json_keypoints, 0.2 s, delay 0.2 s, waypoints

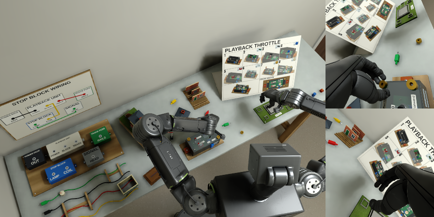R 500 -256 1002, 0 0 -100, 94 34 0, 24, tips 12 21 104, 20 58 106, 5 58 105, -8 34 56, -18 33 50. L 447 13 930, -1 1 -100, -80 59 2, 18, tips 13 -24 105, 20 -54 105, 5 -55 105, -8 -33 55, -18 -34 49. Base. Camera -136 378 2256, 48 -10 -87, -17 -99 2
{"right": {"points": [499.5, -256.3, 1122.1, 478.7, -263.9, 1002.1, 520.5, -248.9, 1002.1], "thumb": [12.4, 20.9, 103.9], "index": [19.7, 57.9, 105.5], "middle": [5.3, 57.8, 105.1], "ring": [-8.1, 33.9, 55.8], "little": [-17.7, 33.3, 49.6]}, "left": {"points": [448.4, 11.6, 1049.9, 431.5, 24.1, 930.2, 462.0, 1.5, 929.6], "thumb": [12.8, -24.0, 104.8], "index": [20.4, -54.1, 105.5], "middle": [4.8, -54.9, 105.5], "ring": [-8.4, -33.5, 54.9], "little": [-18.4, -33.6, 48.7]}, "base": [0.0, 0.0, 0.000]}

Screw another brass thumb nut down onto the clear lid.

{"right": {"points": [499.4, -257.5, 1121.8, 478.6, -264.5, 1001.7, 520.8, -249.9, 1001.9], "thumb": [11.2, 21.0, 103.9], "index": [19.7, 57.3, 104.6], "middle": [5.3, 57.3, 105.3], "ring": [-8.1, 33.9, 54.3], "little": [-17.5, 33.3, 49.7]}, "left": {"points": [448.2, 10.9, 1050.3, 434.7, 5.8, 930.4, 459.4, 15.8, 930.2], "thumb": [12.8, -30.0, 104.8], "index": [20.4, -48.1, 105.5], "middle": [4.9, -49.9, 105.5], "ring": [-8.5, -33.5, 55.1], "little": [-17.3, -32.6, 50.0]}, "base": [0.0, -0.1, -0.001]}
